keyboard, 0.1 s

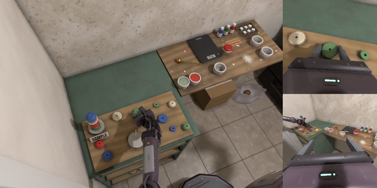R 816 906 455, -86 22 47, 47 -2 88, 110. L -17 1152 493, -37 63 68, 88 0 48, 55. Base. Camera 2033, 0 88 47, 100 0 0

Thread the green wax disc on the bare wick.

L> r4 x10
